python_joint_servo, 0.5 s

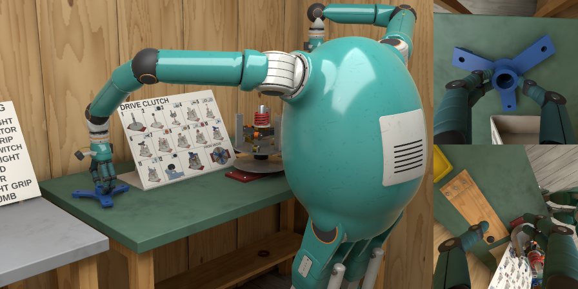R joints 107 86 -81 112 111 -92 -110, 401 -293 311, 0 0 -100, -93 37 0, 58, tips 0 -38 145, 12 37 147, -12 37 146. L joints 84 76 -114 65 -60 54 0, 474 544 37, 1 0 -100, 100 8 1, 35, tips 0 26 145, 12 -26 146, -12 -25 146. Torso joints 481. Base. Camera -1029 1179 604, 79 -56 -26, -58 -81 -1
right.servo_j([1.869, 1.499, -1.422, 1.952, 1.937, -1.603, -1.916])
right.gripper.move(0.058)
right.move_thumb(0.000, -0.038, 0.145)
right.move_index(0.012, 0.037, 0.147)
right.move_middle(-0.012, 0.037, 0.146)
left.servo_j([1.475, 1.331, -1.982, 1.134, -1.040, 0.943, -0.007])
left.gripper.move(0.035)
left.move_thumb(0.000, 0.026, 0.145)
left.move_index(0.012, -0.026, 0.146)
left.move_middle(-0.012, -0.025, 0.146)
torso.move(0.481)
base.move(0.000, 0.000, 0.000)

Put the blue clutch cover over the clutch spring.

right.servo_j([1.868, 1.500, -1.423, 1.953, 1.937, -1.602, -1.916])
left.servo_j([1.501, 1.351, -1.985, 1.160, -1.053, 0.959, 0.009])
left.gripper.move(0.020)
left.move_thumb(0.000, 0.002, 0.136)
left.move_index(0.012, -0.006, 0.140)
left.move_middle(-0.012, -0.006, 0.140)
